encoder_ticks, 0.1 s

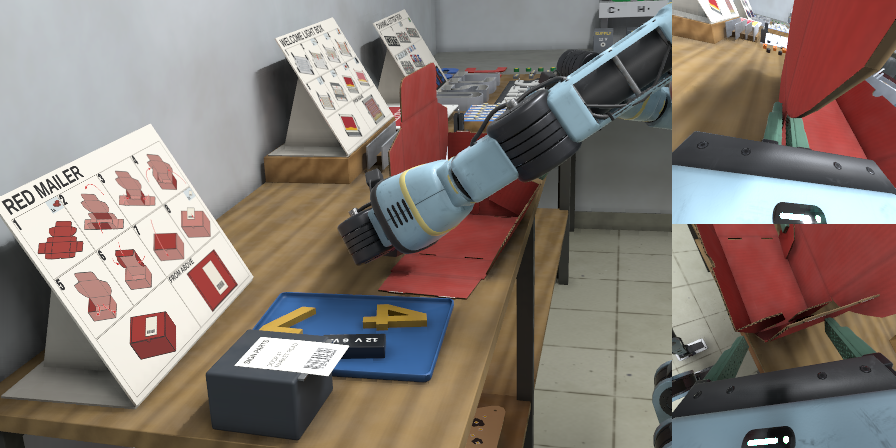R joints 11 29 -25 136 28 -74 -40, 367 -119 112, 52 47 -71, 85 -25 46, 107. L joints 70 25 -91 39 -12 74 -121, 520 113 53, -9 -97 -20, -100 10 -1, 7. Torso joints 496. Base. Camera 165 1534 541, 31 -90 -31, -95 -31 -6
2178,2374,1760,3594,2365,1211,1596,107,2841,2329,1012,2495,1907,2888,666,7,496,0,0,2048

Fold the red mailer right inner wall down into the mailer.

2049,2389,1816,3612,2352,1351,1612,110,2841,2330,1012,2497,1906,2885,664,4,496,0,0,2048
